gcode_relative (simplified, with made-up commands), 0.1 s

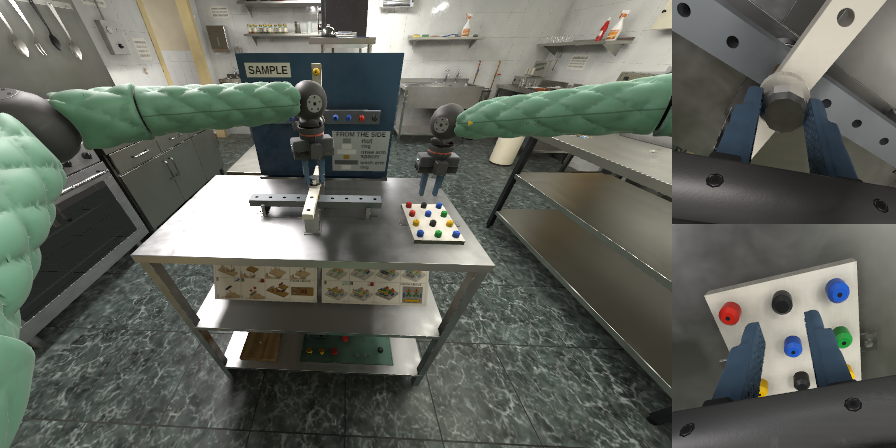R 787 -292 75, 0 0 -100, -3 -100 0, 32. L 771 69 127, 0 0 -100, 34 -94 0, 32. Camera 151 -1 429, 80 1 -61, 1 -100 0

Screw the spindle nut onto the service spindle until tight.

T2 G91 G1 X0.0 Y0.0 Z0.0 A0.0 B0.0 C-11.4 S22.7
